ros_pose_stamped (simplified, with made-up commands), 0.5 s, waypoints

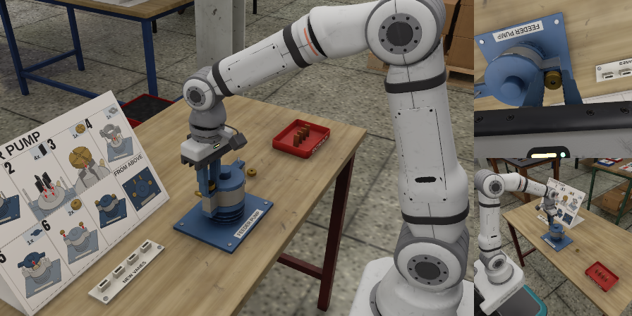R 512 -2 136, 0 0 -100, 23 97 0, 24. Camera 113 694 725, 36 -76 -55, -90 -44 0
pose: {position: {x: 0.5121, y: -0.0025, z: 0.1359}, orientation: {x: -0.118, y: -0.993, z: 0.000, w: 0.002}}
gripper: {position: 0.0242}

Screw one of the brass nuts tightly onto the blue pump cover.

pose: {position: {x: 0.5122, y: -0.0027, z: 0.1369}, orientation: {x: -0.587, y: -0.810, z: 0.001, w: -0.002}}
gripper: {position: 0.0001}
